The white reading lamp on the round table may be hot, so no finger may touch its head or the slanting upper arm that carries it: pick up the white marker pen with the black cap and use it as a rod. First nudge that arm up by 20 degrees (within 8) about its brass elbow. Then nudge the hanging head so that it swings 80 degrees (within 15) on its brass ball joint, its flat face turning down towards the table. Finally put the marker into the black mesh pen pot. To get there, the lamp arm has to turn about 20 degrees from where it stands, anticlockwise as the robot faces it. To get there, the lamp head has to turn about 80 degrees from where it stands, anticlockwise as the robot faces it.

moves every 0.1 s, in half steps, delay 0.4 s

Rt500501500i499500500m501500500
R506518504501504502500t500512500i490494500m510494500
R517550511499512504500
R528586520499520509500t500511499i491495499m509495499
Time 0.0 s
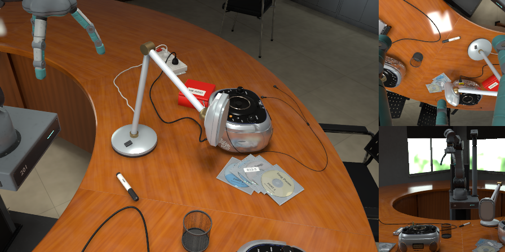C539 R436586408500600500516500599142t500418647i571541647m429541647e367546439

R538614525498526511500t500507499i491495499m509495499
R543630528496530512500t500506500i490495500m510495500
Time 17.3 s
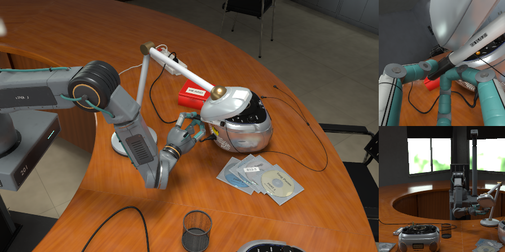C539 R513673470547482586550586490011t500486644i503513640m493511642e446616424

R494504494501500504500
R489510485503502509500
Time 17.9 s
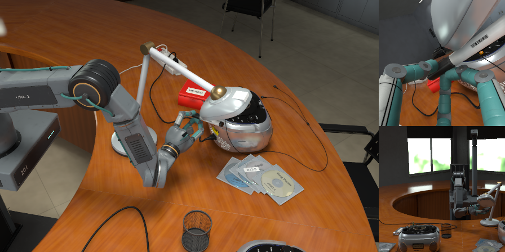C539 R513673471547481586548587493011t500486644i502513640m493511642e446615425

R428476425529516554500
R439474419532516557500
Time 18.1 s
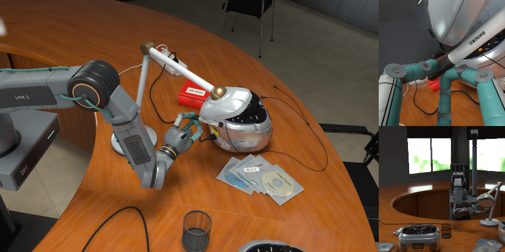C539 R511674469549481585545589494011t500485644i502513640m493511642e446615423

R460478414534516556500
R482480409536518555500
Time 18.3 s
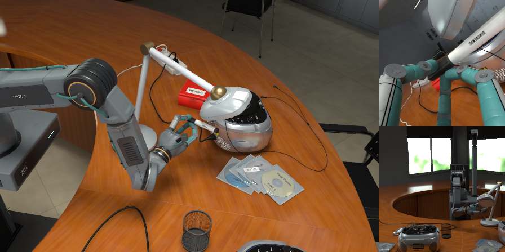C539 R507674466554482583536593497011t500485644i502513640m493511642e444612421

R508486404538518555500
R531490399540518554500
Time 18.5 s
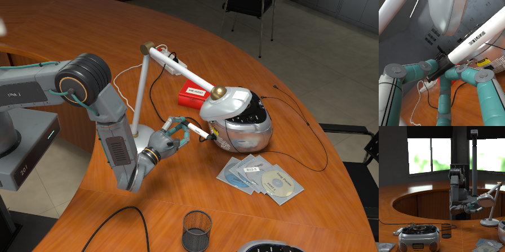C539 R501672460559484579522597503011t500485644i502513640m493511642e441607417

R551494396539520552500
R563496394541520552500
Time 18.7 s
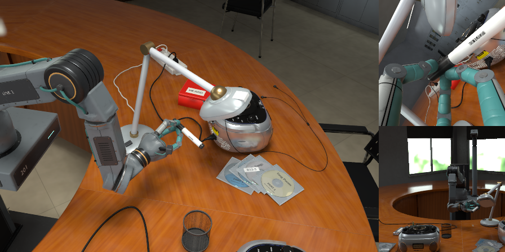C539 R498671453565487575507599511011t500485644i502513640m493511642e438602413

R571496393541522552500
R573494393543524551500
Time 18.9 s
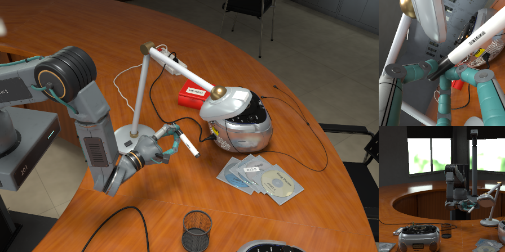C539 R497670446571490570493598521011t500485644i502513640m493511642e435600409

R570492396542526549500
R565488398542528549500
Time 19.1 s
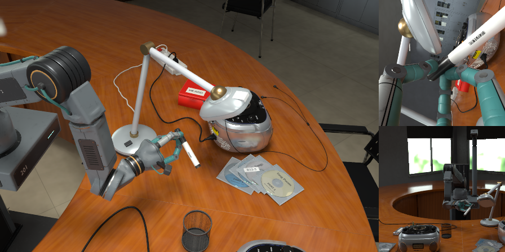C539 R501669438575493566481593532011t500485644i502513640m493511642e433599406

R555484401542528549500
R545480402542528549500
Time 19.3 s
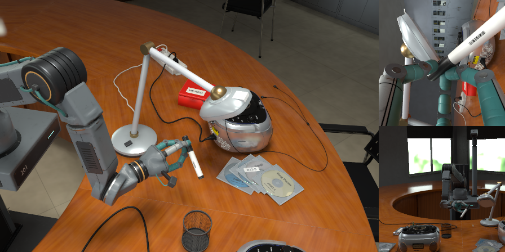C539 R506669429579496561471585543011t500485644i502513640m493511642e431598404

R535480406542528549500
R530480407540528548500
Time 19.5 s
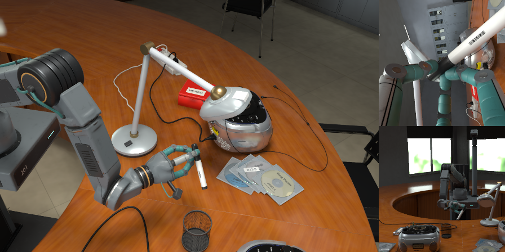C539 R512669421583500556463575555011t500485644i502513640m493511642e430598402

R522486416536528545500
R515492427532524538500
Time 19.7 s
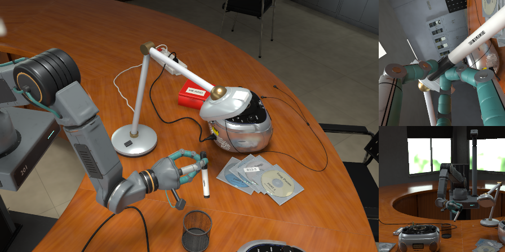C539 R517669413586505550458563565011t500485644i502513640m493511642e429597401

R509504444525520530500
R506516462518514521500
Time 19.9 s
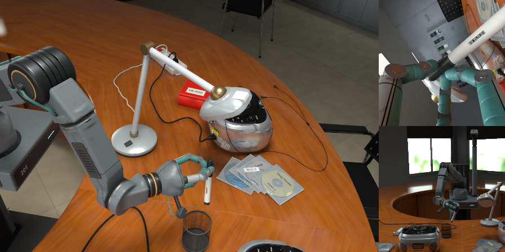C539 R520667405589511545456549575011t500485644i502513640m493511642e427595400

R503516478
R501510489504504507500
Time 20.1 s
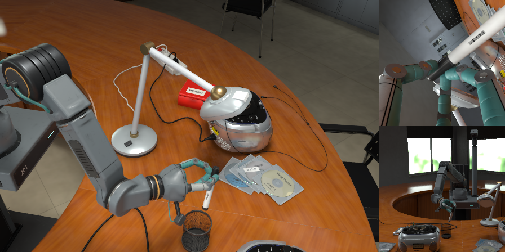C539 R523666398590518540456535583011t500485644i503513640m493511642e425593399

hold
hold
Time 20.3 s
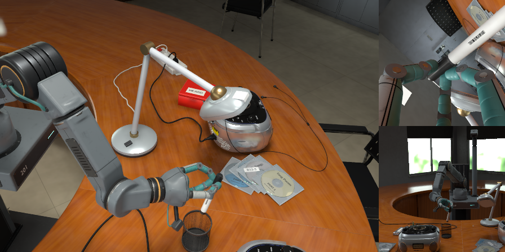C539 R523666393590523537458524588011t500485644i503513640m493511642e424592398

R498498501
hold
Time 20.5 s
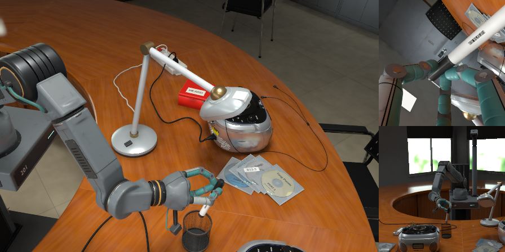C539 R524668390590526535460519590011t500485644i503513640m493511642e424593397

hold
hold
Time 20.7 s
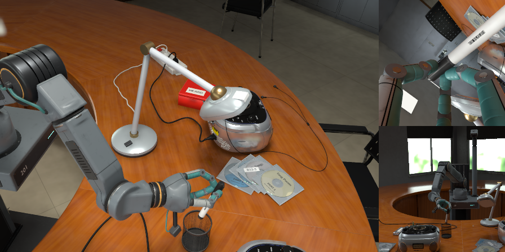C539 R524669390590527535460518590011t500485644i503513640m493511642e424593397

hold
R499498503
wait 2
R487520500
R477542500
R470562500
R471568501
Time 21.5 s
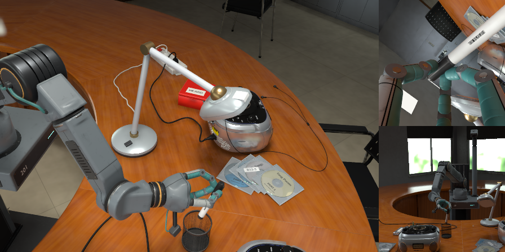C539 R524669390590527534460518590011t500485644i503513640m493511642e424593397

R476564504
R480556505
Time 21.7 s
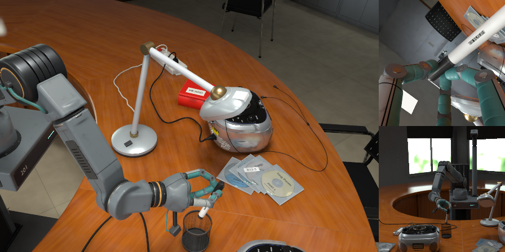C539 R524669390590527534460518590011t500485644i503513640m493511642e424593397

R484548503
R488538502
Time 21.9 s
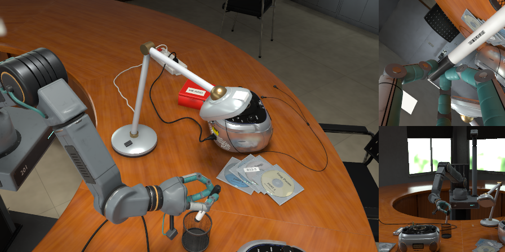C539 R521674390590527534460518590011t500485644i503513640m493511642e425595396

R492526503
hold
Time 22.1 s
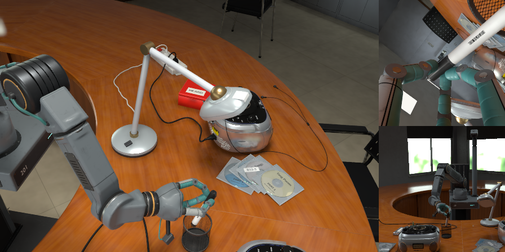C539 R519679390590527534460518590011t500485644i503513640m493511642e426598394

hold
R498500501
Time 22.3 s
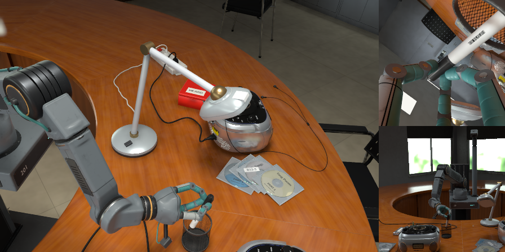C539 R518684390590527534460518590011t500485644i503513640m493511642e426601393

hold
hold
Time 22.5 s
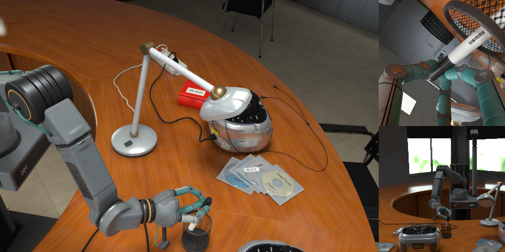C539 R518686390590527534460518590011t500485644i503513640m493511642e427603393

R498500501t500515493i489489491m514488490
R498502501t500499500i499500500m501500500
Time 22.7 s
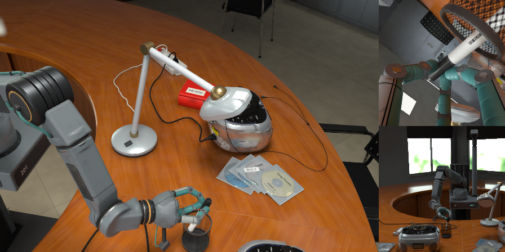C539 R518687390590527534460518590011t500485644i503513640m493511642e427603392

Rt500498500i502501500m498501500
Rt500496500i503502500m497502500
Rt500489500i512504502m490505501
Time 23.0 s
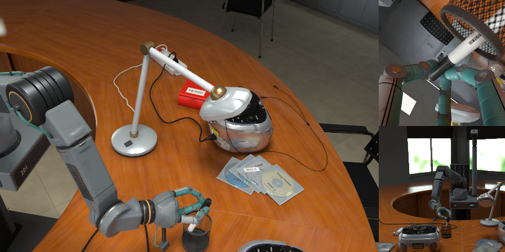C539 R517687390590527534460518590011t500485644i503513640m493511642e427603392

R498494501t500475501i525511504m477510503
R497472499t500476502i529509505m474510503
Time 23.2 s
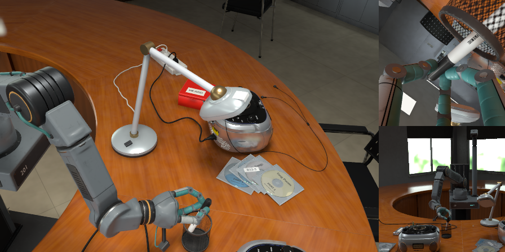C539 R517688390590527534460518590013t500484645i503513641m492511643e427603392

R495444498i524506503m479507502
R488412496t500493501
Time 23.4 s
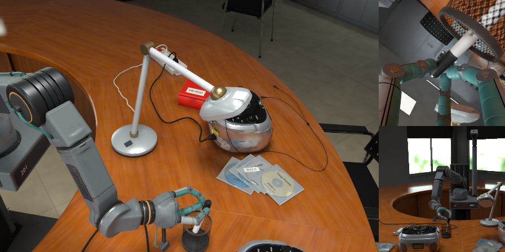C539 R517688390590527534460518590016t500482645i505514641m490512643e427603392

R481392494t500497500i507500500
R464386487i503500501
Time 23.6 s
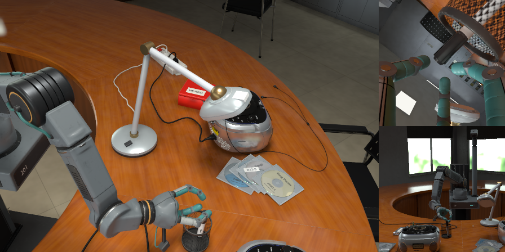C539 R517687390590527534460518590042t500467646i519519644m478517645e427603392

R447390482m498500501
R435402476m499500500
